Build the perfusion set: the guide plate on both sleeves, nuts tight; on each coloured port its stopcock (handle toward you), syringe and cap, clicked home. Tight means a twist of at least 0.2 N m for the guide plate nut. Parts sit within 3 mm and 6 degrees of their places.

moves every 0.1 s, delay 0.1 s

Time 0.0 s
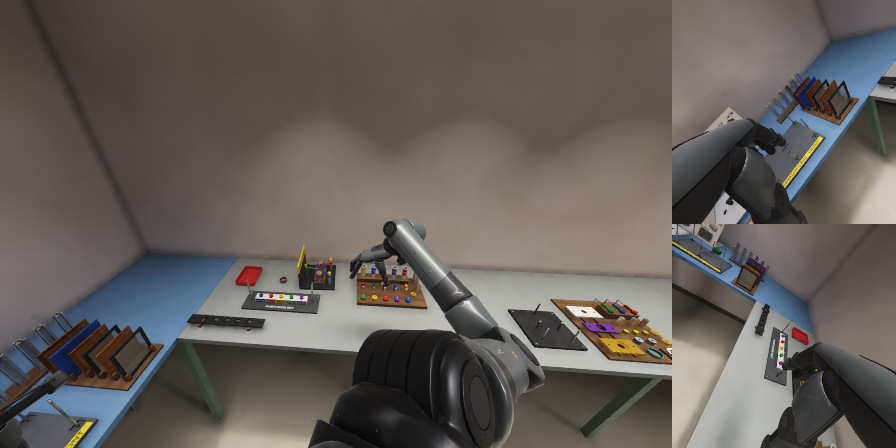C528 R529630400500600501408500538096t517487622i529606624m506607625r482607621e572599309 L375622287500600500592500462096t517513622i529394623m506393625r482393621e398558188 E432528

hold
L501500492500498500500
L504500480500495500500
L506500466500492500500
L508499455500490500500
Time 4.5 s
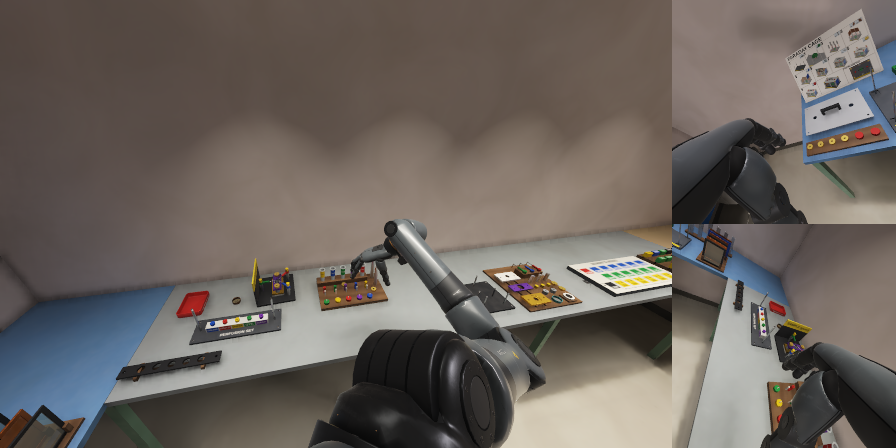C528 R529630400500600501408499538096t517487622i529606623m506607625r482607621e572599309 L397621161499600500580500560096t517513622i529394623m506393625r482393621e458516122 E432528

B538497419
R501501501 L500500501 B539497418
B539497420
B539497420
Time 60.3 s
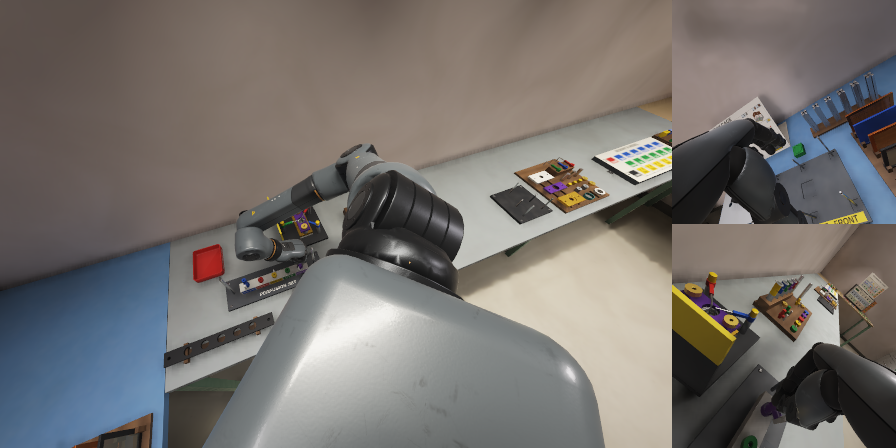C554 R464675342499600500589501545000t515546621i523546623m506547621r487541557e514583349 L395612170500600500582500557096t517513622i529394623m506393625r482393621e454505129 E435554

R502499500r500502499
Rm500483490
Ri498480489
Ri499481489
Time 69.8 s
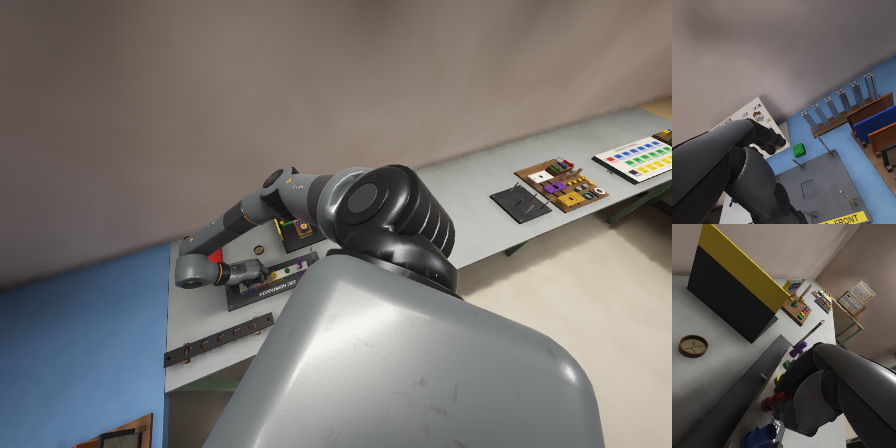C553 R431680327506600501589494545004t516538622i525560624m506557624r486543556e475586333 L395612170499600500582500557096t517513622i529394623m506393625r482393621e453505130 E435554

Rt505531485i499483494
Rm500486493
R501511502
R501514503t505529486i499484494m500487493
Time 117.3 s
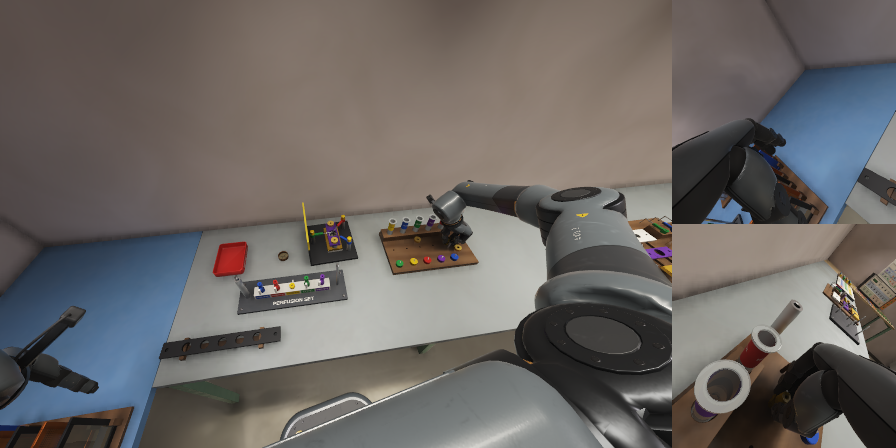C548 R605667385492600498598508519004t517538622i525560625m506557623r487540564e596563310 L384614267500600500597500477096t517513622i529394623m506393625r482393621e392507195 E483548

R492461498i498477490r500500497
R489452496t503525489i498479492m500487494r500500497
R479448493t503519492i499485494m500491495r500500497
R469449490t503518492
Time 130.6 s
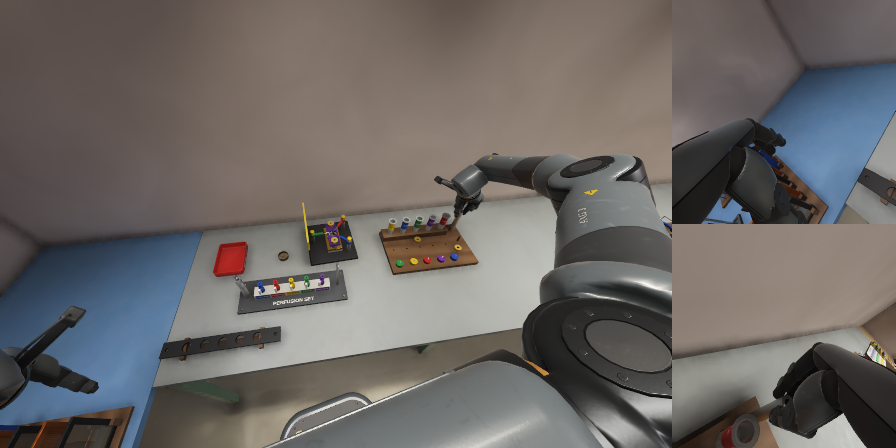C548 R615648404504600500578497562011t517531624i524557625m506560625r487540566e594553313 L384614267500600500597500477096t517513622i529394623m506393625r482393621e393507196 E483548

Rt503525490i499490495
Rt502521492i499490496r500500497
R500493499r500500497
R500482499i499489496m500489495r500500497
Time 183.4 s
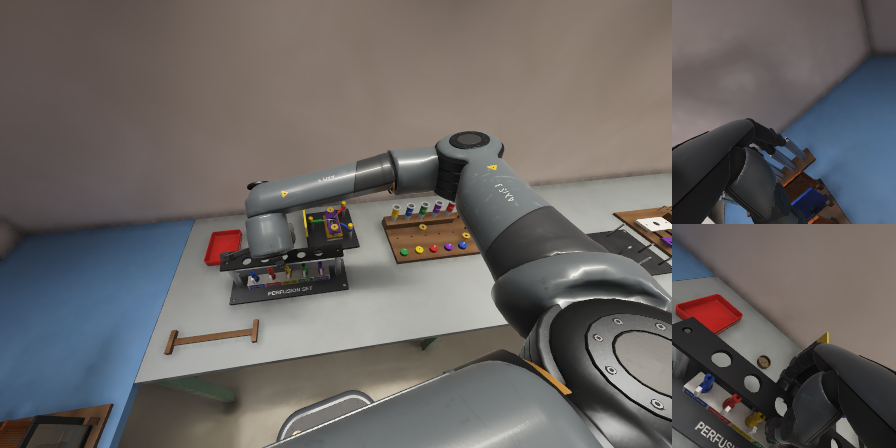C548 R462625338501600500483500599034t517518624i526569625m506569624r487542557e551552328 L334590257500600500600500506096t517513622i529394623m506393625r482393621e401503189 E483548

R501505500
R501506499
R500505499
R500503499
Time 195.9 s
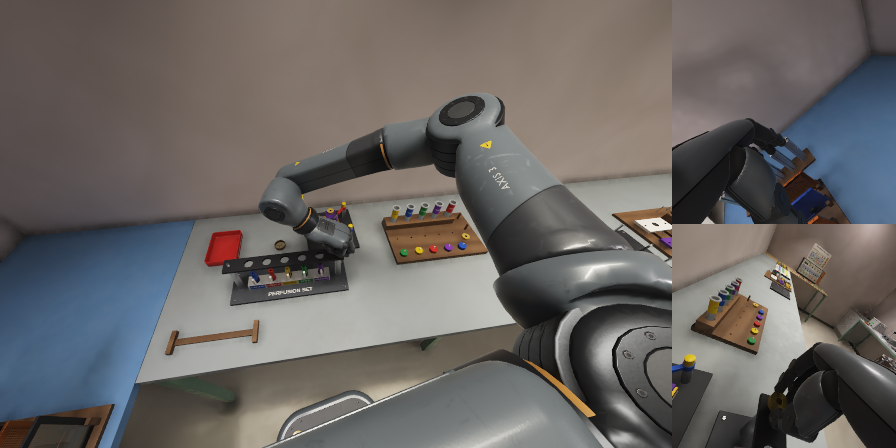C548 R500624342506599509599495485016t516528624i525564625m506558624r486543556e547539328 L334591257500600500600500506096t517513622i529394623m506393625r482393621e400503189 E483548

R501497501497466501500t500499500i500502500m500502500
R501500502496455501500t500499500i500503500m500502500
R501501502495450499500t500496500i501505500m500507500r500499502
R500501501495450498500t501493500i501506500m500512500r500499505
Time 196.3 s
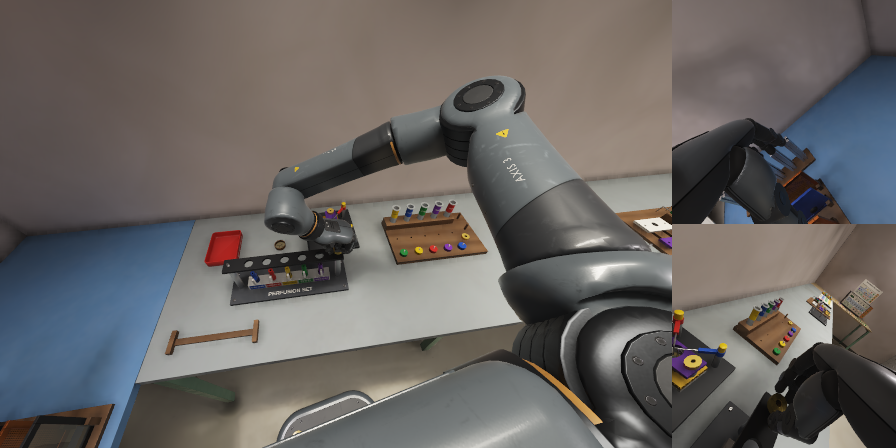C548 R500623343501600507591496542023t516525624i525567625m506562625r486543556e552531326 L334591257500600500600500506096t517513622i529394623m506393625r482393621e400503189 E483548

R500501500496450498500t501496500r500499506e519478492
R500501500498449499500t501499500i500502500m500505500r500499505
R500500499499450500500r500499505
R500500499499450500500m500499500r500499504
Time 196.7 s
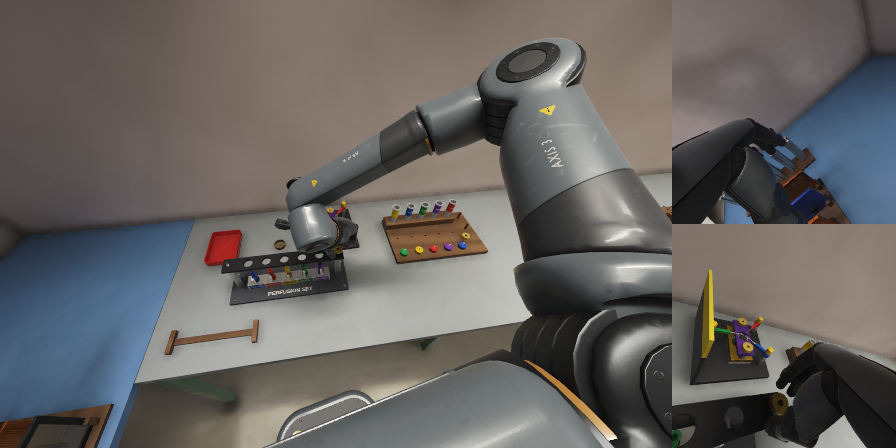C548 R500623343501600504536496593035t517521624i526572625m506573625r487541563e563522323 L334590257500600500600500506096t517513622i529394623m506393625r482393621e401503189 E483548

R501502499499449501500t500501500r500499503
R501503499499453501500
R501502499499471501500
R500500501500490501500
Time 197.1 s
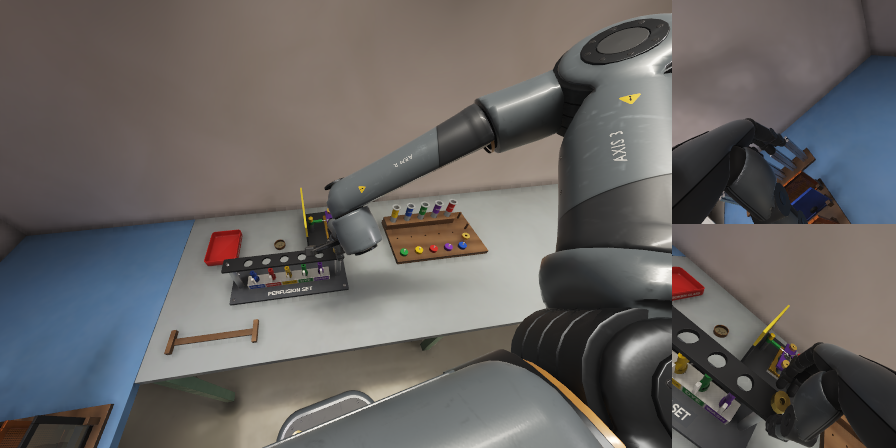C548 R500623342499600504468496595033t517522624i526572625m506572625r487540566e577519316 L334590257500600500600500506096t517513622i529394623m506393625r482393621e400503189 E483548

R500500501
hold
Re496496500
Re492491500
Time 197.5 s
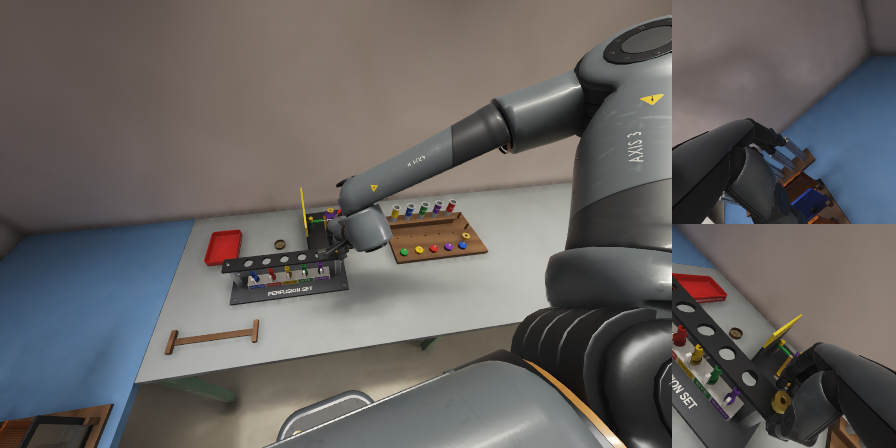C548 R500623342498600504464496593033t517522624i526572625m506572625r487540566e577518316 L334591257500600500600500506096t517513622i529394623m506393625r482393621e401503189 E483548

hold
Re495495500
hold
hold
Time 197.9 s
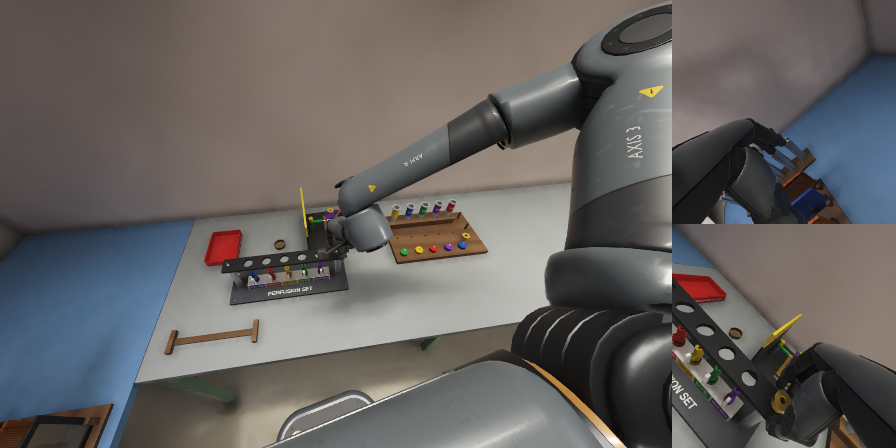C548 R500623342498600504464496593033t517522624i526572625m506572625r487540566e575516316 L334590257500600500600500506096t517513622i529394623m506393625r482393621e401503189 E483548

hold
R500500500500499500500
R500500500500497500500
R500498500500489500500
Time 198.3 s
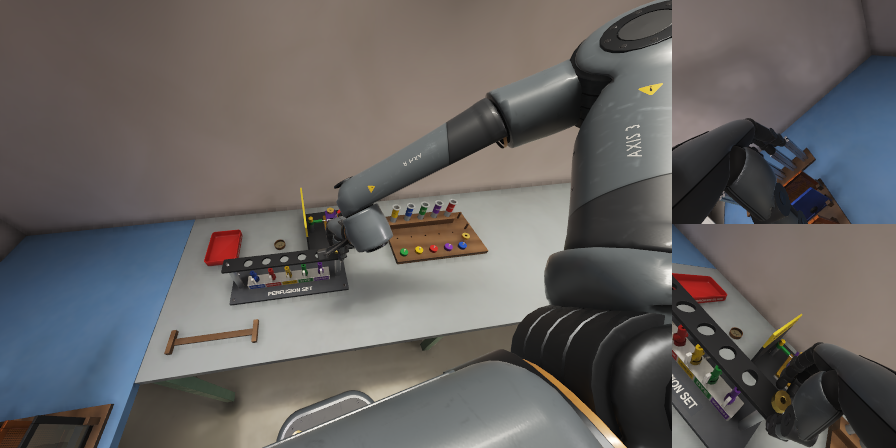C548 R500624342498600504463496593033t517522624i526572625m506572625r487540566e575516316 L334590257500600500600500506096t517513622i529394623m506393625r482393621e401503189 E483548

R500498500500480500500e517499492
R501500499499473500500e520503491
R501503500499471501500e517504493
R501502500500481501500
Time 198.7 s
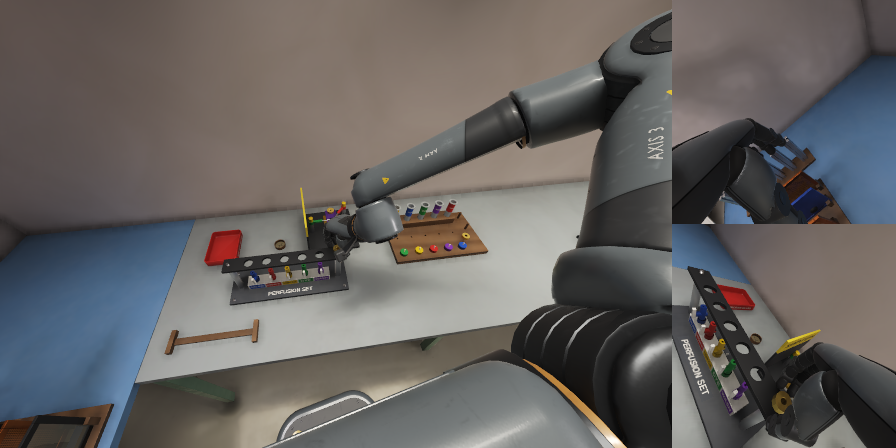C548 R500624342497600503432496573033t517522624i526572625m506572625r487540566e582516313 L334590257500600500600500506096t517513622i529394623m506393625r482393621e400503189 E483548

hold
hold
R499500500
Rt500504500i500495500m500497500
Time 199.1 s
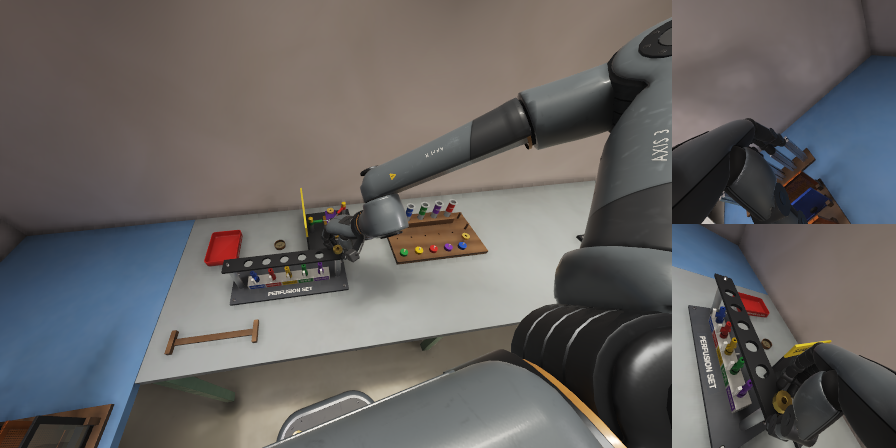C548 R500624342497600503428496569033t517522624i526572625m506572625r487540566e583516312 L334591257500600500600500506096t517513622i529394623m506393625r482393621e401503189 E483548

Rt500506500i499493500m500495500
Rt500506500i499493500m500495500
R500500500500502500500t500505500i499493500m500495500
R500500500500506500500t500505499i500498499m500495500
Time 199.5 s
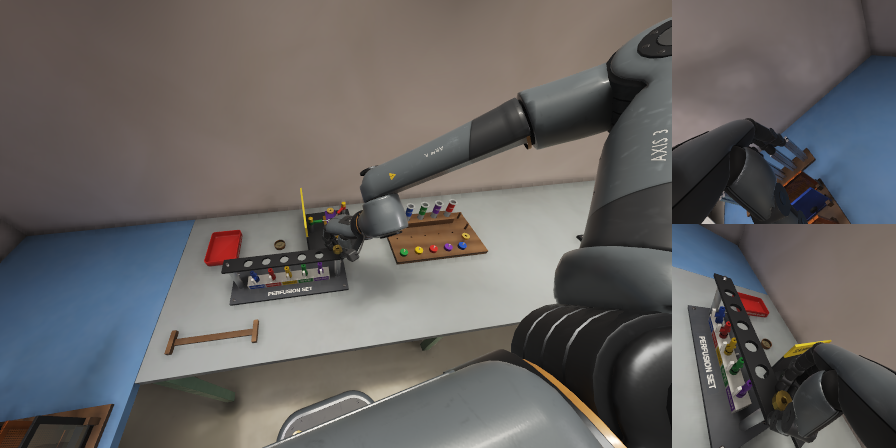C548 R500624342497600503429496570021t517528624i525565626m506566625r487540566e583517312 L334591257500600500600500506096t517513622i529394623m506393625r482393621e400503189 E483548

R500500499500517500500t500501499m500495500
R500500499500530499500t500506498i499493498m500498499
R501500500500544499500t502518495i499487497m500492496r500500498
R500500500501553499500t503529489i498482494m500486493r500500497e464512522
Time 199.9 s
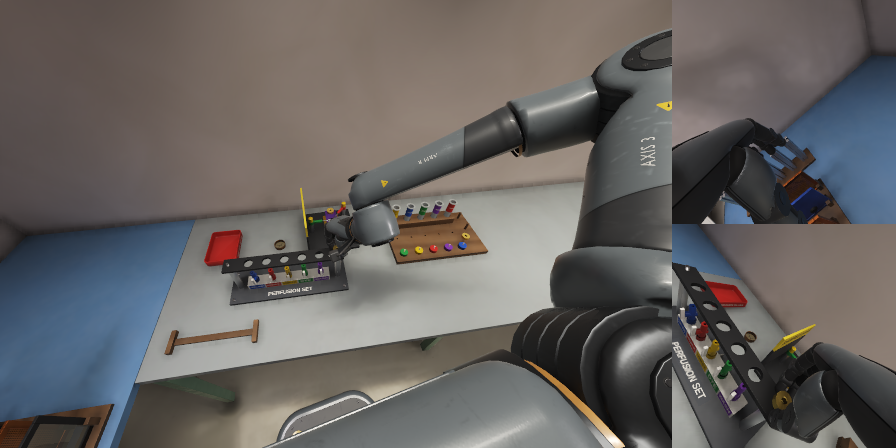C548 R500624342498600503464496593017t517530623i525564625m506564625r487540566e580522316 L334591257500600500600500506096t517513622i529394623m506393625r482393621e400503189 E483548

R500499501501557498500t504531487i498480493m500485493r500500497
R500499501501558498500r500500497
R501499501501558498500r500500497
R501499501501558499500r500500497
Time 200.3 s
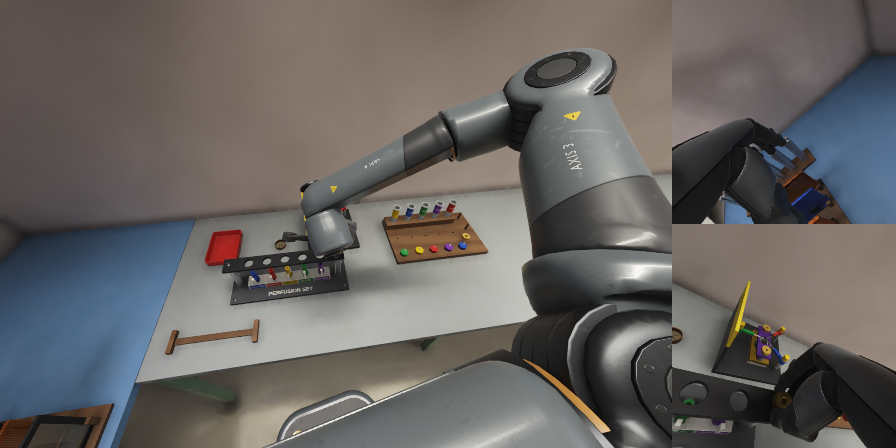C548 R500624342501600503547497588016t516531623i525563625m506563624r487540562e561529325 L334591257500600500600500506096t517513622i529394623m506393625r482393621e401503189 E483548

R501499501501558499500t505531487r500500497e467521508
R501499500501557498500
R501499500501557498500r500501498
R502500500501557499500e486515502
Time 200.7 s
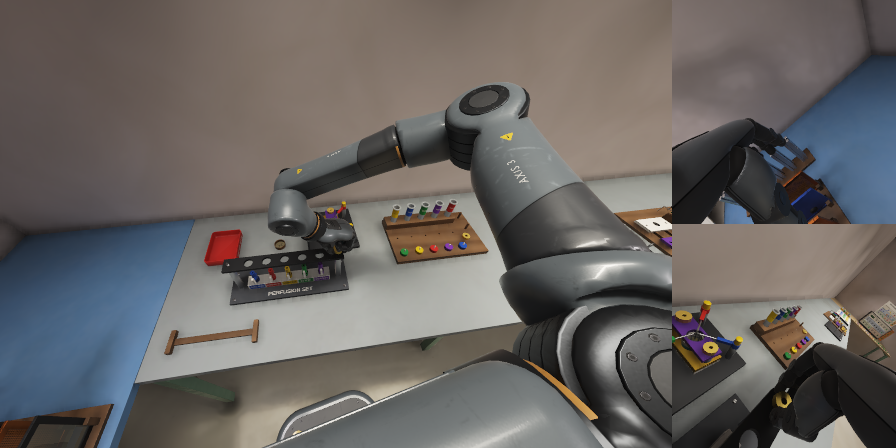C548 R500624343504600501598496521016t516531623i525563625m506563624r487540559e550539327 L334591257500600500600500506096t517513622i529394623m506393625r482393621e401503189 E483548

R502500499501557499500
R501499499500557499500r500501499
R501500498500557500500
R501500498501558500500
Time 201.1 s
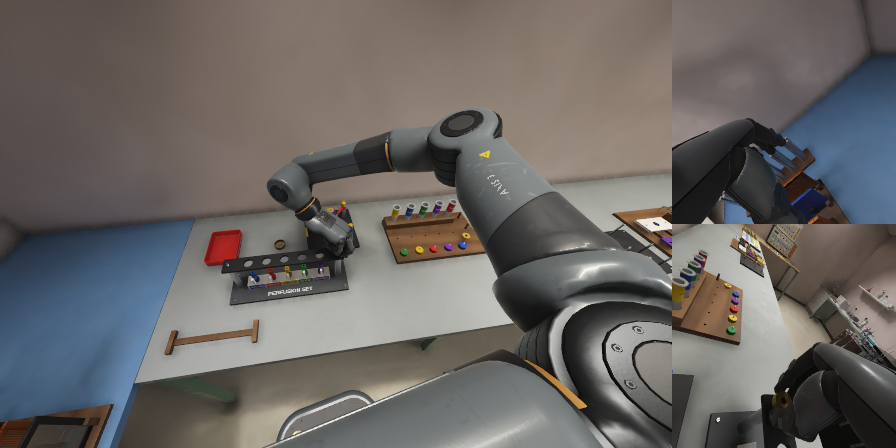C548 R500624343503600498580496440016t517531623i525563625m506563624r487542557e550546328 L334590257500600500600500506096t517513622i529394623m506393625r482393621e401503189 E483548

R501500497501557500500e526512499
R501500497500557500500
R501500496500558500500
R501500496500558500500
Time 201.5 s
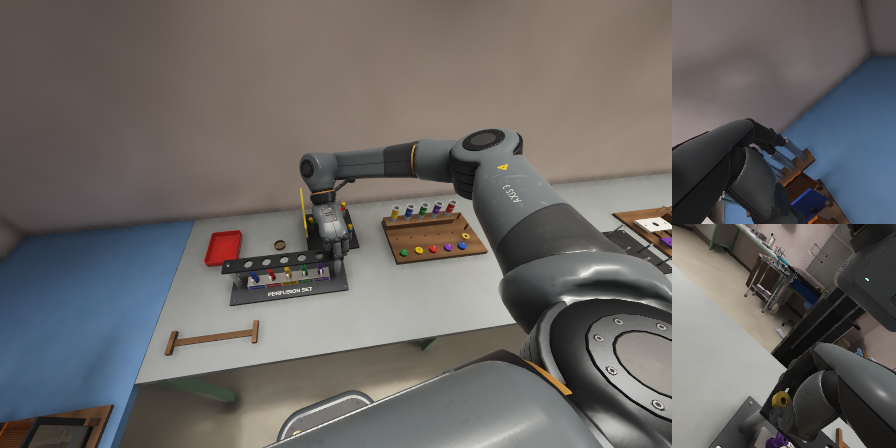C548 R500625343501600496506496400016t517530623i525563625m506562624r487542557e564551326 L334591257500600500600500506096t517513622i529394623m506393625r482393621e400503189 E483548

R500500496500557500500 L500500498
R499500496500557500500
R499500495501558500500
R499500495501558500500
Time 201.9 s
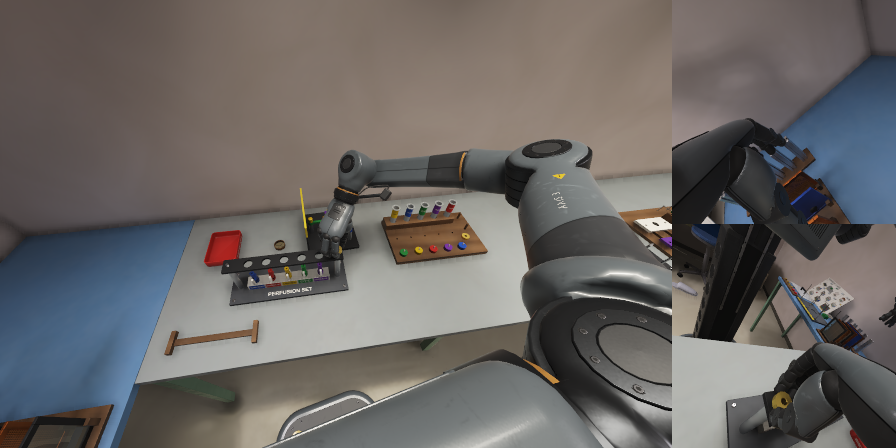C548 R500625343498600497428497431016t516530623i525562625m506562624r487542557e585551319 L334591257500600500600500506096t517513622i529394623m506393625r482393621e400503189 E483548

R499500496501556500500
R499500496501553500500 L499500500
R499500497501546500500
R499500497501537500500 L500500500
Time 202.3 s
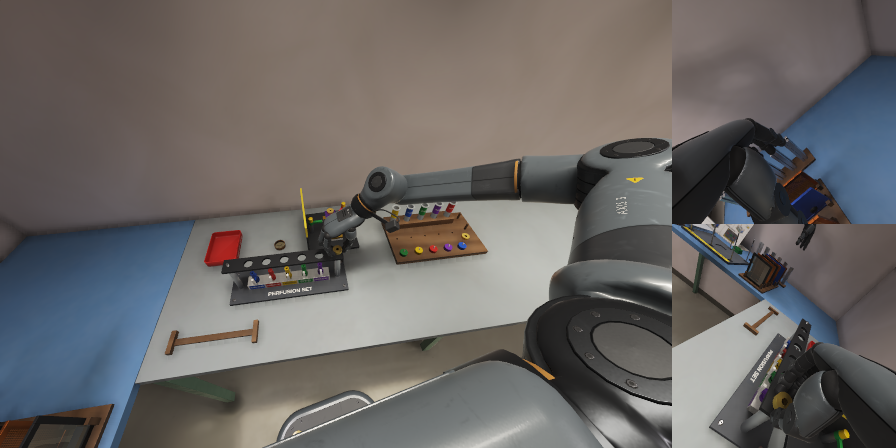C548 R500625343497600500400497501016t515530623i525562625m506563624r487542557e598543309 L334591257500600500600500506096t517513622i529394623m506393625r482393621e400503189 E483548

R499500497501522500500
Rt507532487i499483494r500501499
hold
hold
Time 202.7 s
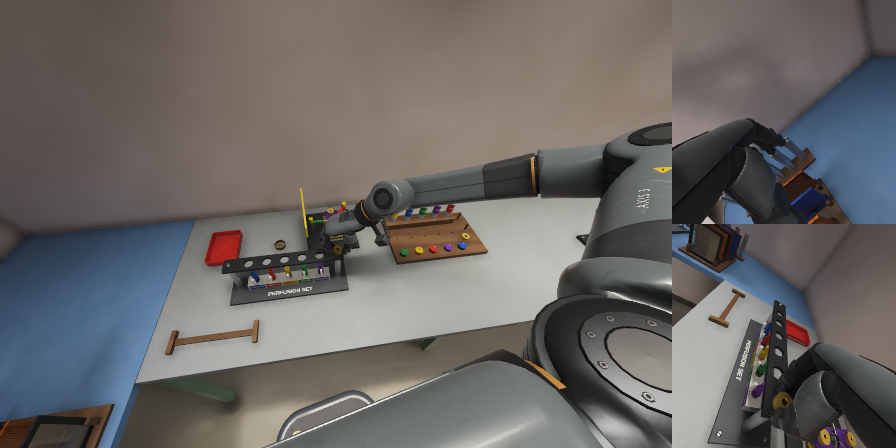C548 R500624342496600500402496521016t515530623i525562625m506563624r486543556e598539308 L334591257500600500600500506096t517513622i529394623m506393625r482393621e400503189 E483548

Rt506525491i499487495m500490495
R499500497501496501500t502509498i500495499m500496499
R499499497501488501500t499500500i500501500m500501500
R500497498500477501500t499499500
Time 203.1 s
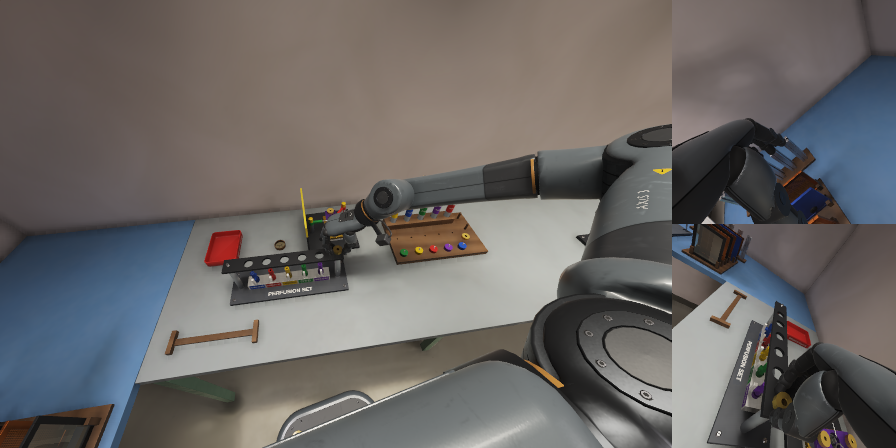C548 R500624342496600500401496514018t516529624i525563625m506564624r486543556e599541308 L334591257500600500600500506096t517513622i529394623m506393625r482393621e400503189 E483548

R500498498500463501500t500499500i500502500m500502500
R500499500501452501500t500498500i500502500m500501500
R501499501501446501500t500495500i501506500m500505500r500499502
R500499502500444501500t501493500i501507500m500507500r500499505
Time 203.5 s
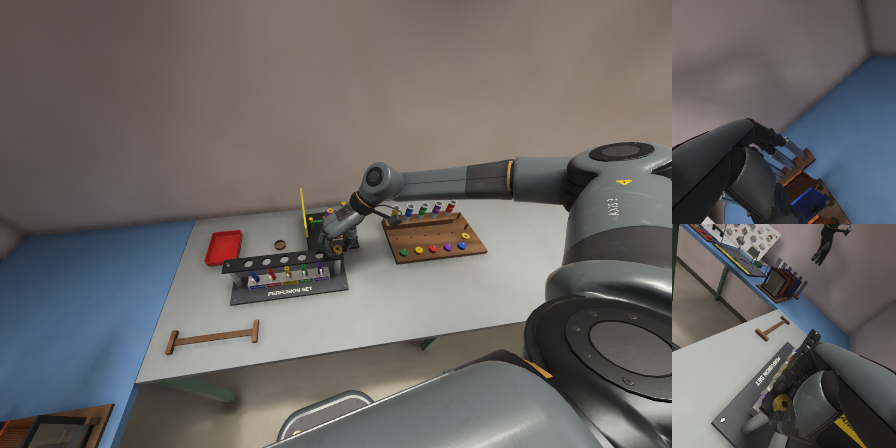C548 R501624342496600498413496451025t515525624i525566625m506567625r486543557e591550315 L334591257500600500600500506096t517513622i529394623m506393625r482393621e400503189 E483548

R499499502500443501500t501496500m500505500r500499505
R499500501500442501500m500501500r500499505e448505525
R500500501500442500500r500499505
R500500501501443500500t500501500i500500499r500499505
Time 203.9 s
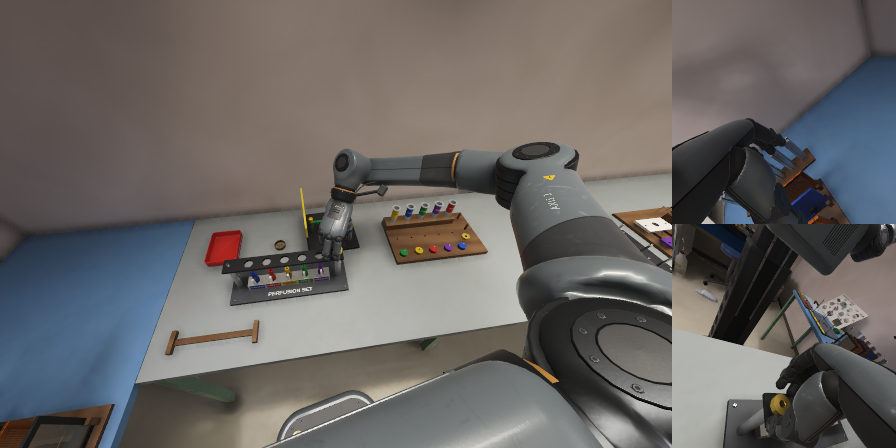C548 R501624342498600495479495402034t516521624i526572625m506571625r487541563e571553325 L334591257500600500600500506096t517513622i529394623m506393625r482393621e400503189 E483548

R500500500501443500500
R500500501501442500500
R499500501501442500500
R499500501501442500500e471479502
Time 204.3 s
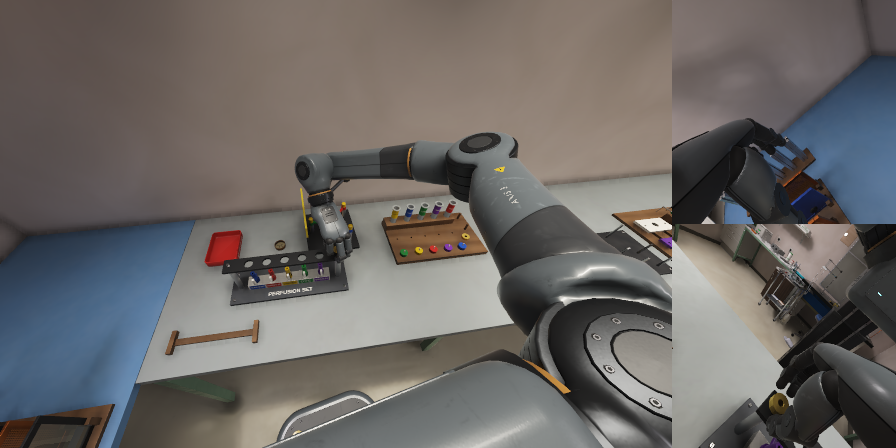C548 R500625342501600495560496420033t516522624i526571624m506571625r487540567e555551328 L334591257500600500600500506096t517513622i529394623m506393625r482393621e400503189 E483548

R500499501502443500500e476468500
R501498501502443500500
R501498500501443500500
R501500500500443500500
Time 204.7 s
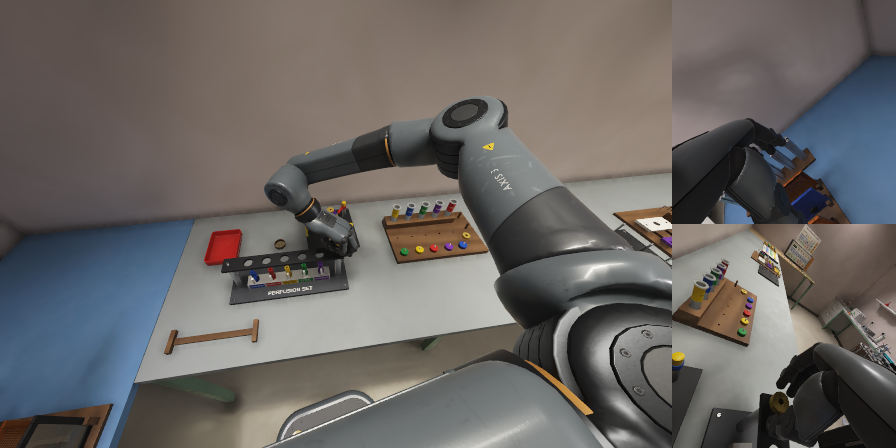C548 R500623343503600500600497493033t516522624i526571624m506571625r487540567e548538328 L334590257500600500600500506096t517513622i529394623m506393625r482393621e401503189 E483548

R501500500500443500500
R501499500499443500500e513473495
R501499499499444501500e523477494
R500499499499444501500
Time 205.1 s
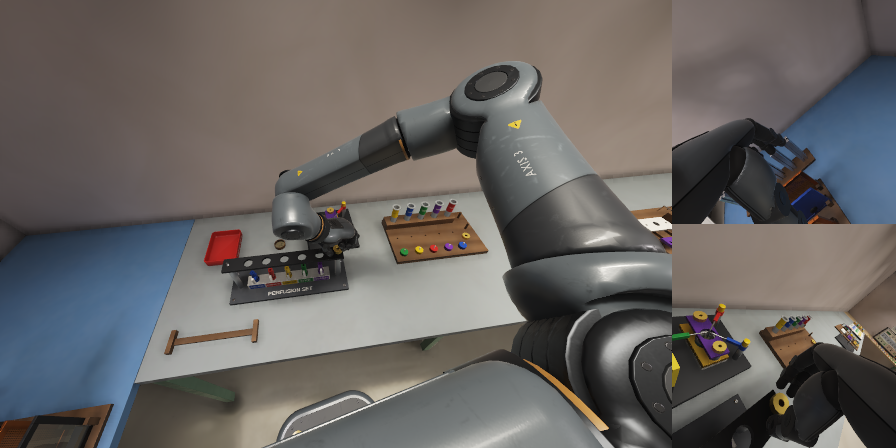C548 R500623343502600503571496571033t516522624i526571624m506571625r487540567e554528326 L334591257500600500600500506096t517513622i529394623m506393625r482393621e401503189 E483548

R501500499500444501500
R501500499500444501500
R501502499499443501500
R501503499499447501500
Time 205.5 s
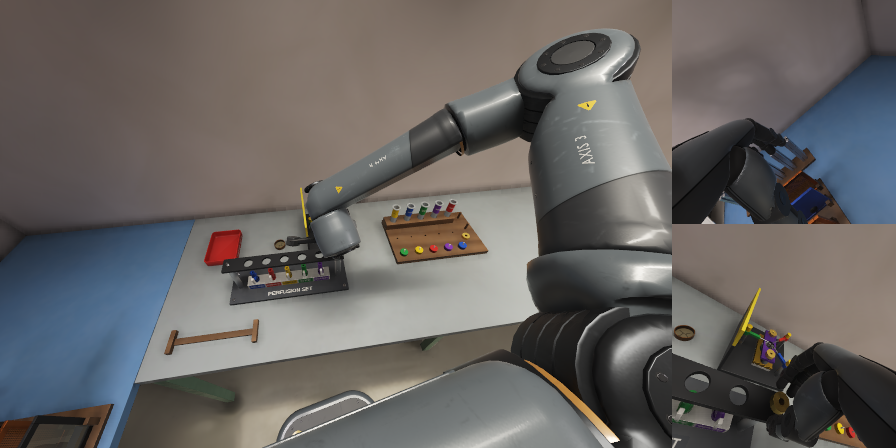C548 R500623342500600504493496600032t516522624i526572624m506571625r487540567e571521320 L334590257500600500600500506096t517513622i529394623m506393625r482393621e401503189 E483548

R501502499500468501500
R501500501500489501500
hold
hold
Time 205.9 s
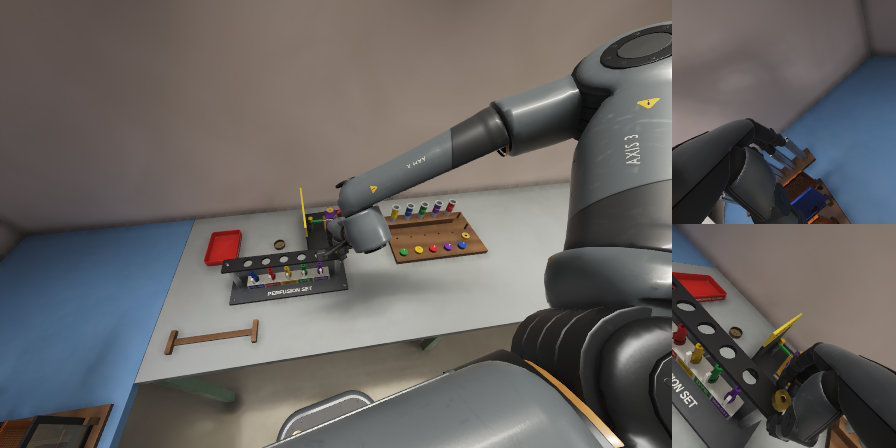C548 R500624342498600504464495593032t516522624i526572624m506571625r487540567e578520316 L334590257500600500600500506096t517513622i529394623m506393625r482393621e400503189 E483548

hold
hold
Rt500506500i500496500m500495500
hold
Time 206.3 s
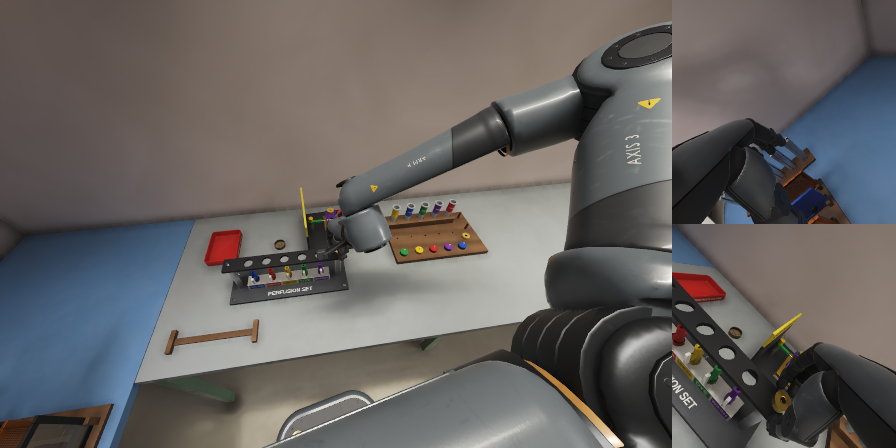C548 R500624342498600504465496594030t516523624i526571624m506570625r487540567e578520316 L334590257500600500600500506096t517513622i529394623m506393625r482393621e400503189 E483548

R499500500500502500500t500506500i500496500m500495500
R500500500500506500500t500505500i500496500m500495500
R500500500500517500500t500505500i500496500m500495500e485500507
R500500500500530499500t501501499i500501500m500499499
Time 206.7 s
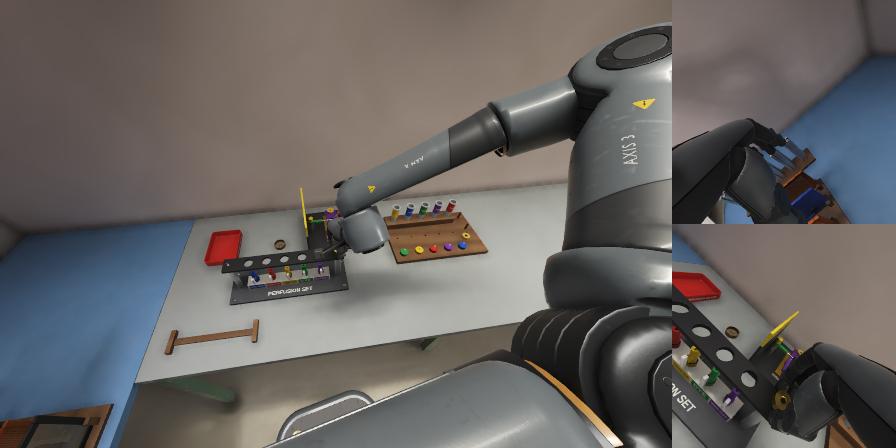C548 R500624342498600504472496596020t516529624i525567625m506565625r487540567e578520317 L334590257500600500600500506096t517513622i529394623m506393625r482393621e401503189 E483548

R499500501500543499500t502512496i500495498m500495497r500500499
R499500501501553499500t503524491i499489496m500490495r500500497
R499500501501557498500t504532487i499485495m500487494
R499499502501558498500t505531487r500500497
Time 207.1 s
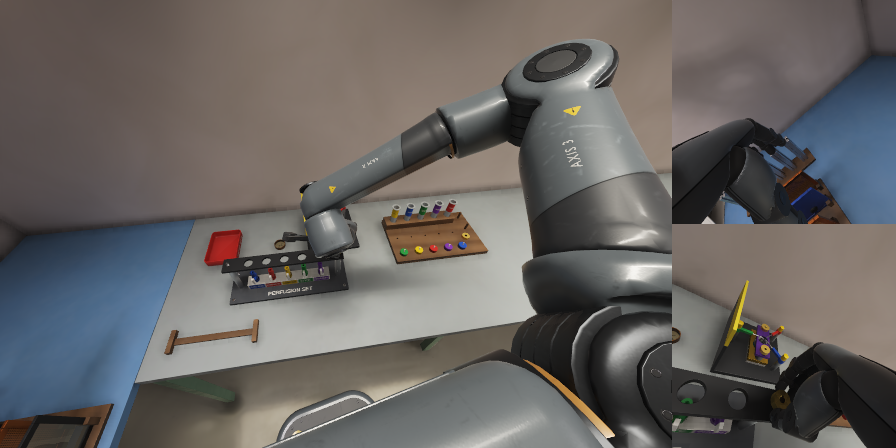C548 R500624342501600503547497588016t515531623i525565624m506563623r487540564e560527325 L334591257500600500600500506096t517513622i529394623m506393625r482393621e401503189 E483548

R500499502501558499500m500488495r500500497e468521508
R501500502501558499500r500500497
R501500502501558499500r500500497
R501500502501558499500
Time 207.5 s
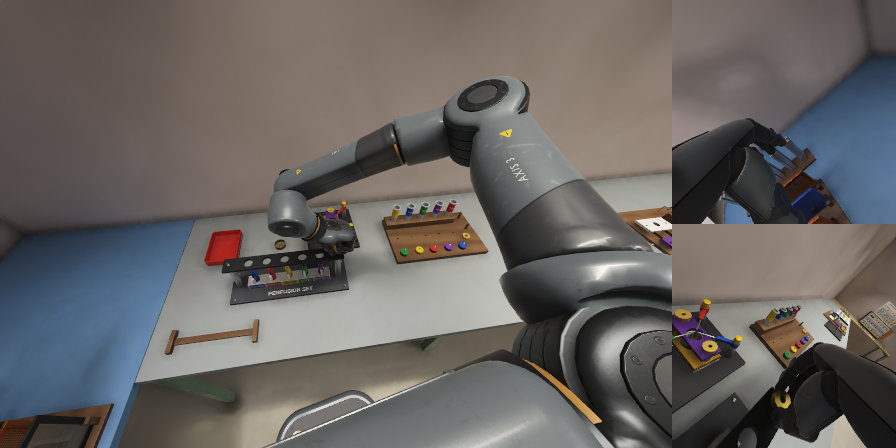C548 R500624342503600501598496521016t515532623i525565624m506563624r487541561e549537328 L335591257500600500600500506096t517513622i529394623m506393625r482393621e401503189 E483548

R502500501501558499500r500501497e493517502
R503500501500558499500
R503500501500557500500e510515501
R503500500501558500500t507529488i499485496r500501499
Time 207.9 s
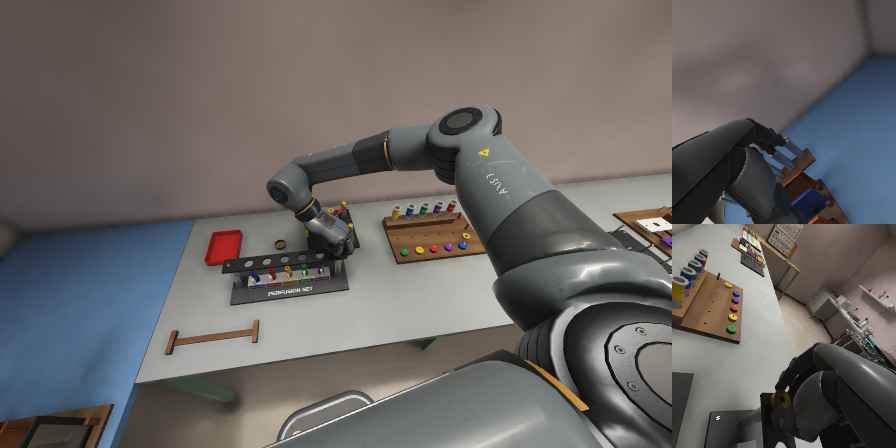C548 R500625342503600498580496441016t515532623i525566624m506563624r487541558e550544328 L335591257500600500600500506096t517513622i529394623m506393625r482393621e401503189 E483548

R504500499501558499500
R504500498500558499500
R503501498500558500500
R503501497500558500500
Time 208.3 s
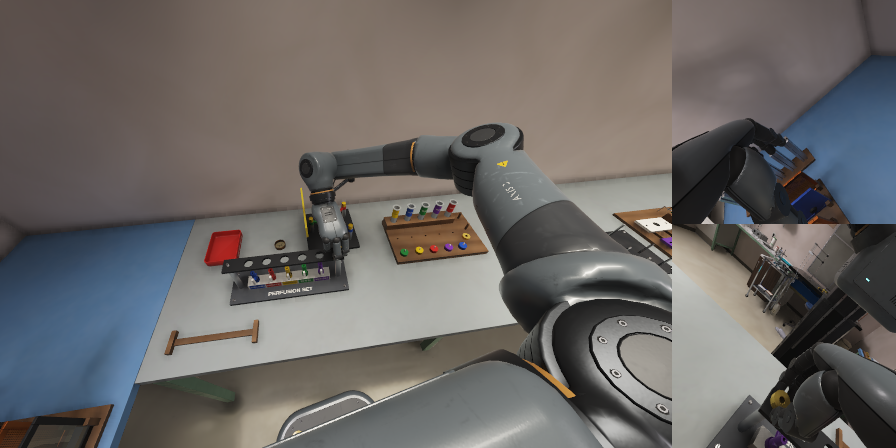C548 R500625343501600497518497402016t516531623i525565624m506562623r487542557e559549327 L334591257500600500600500506096t517513622i529394623m506393625r482393621e401503189 E483548

R503501497500559500500
R503501496499558500500
R502500496499558500500
R502500496500558499500
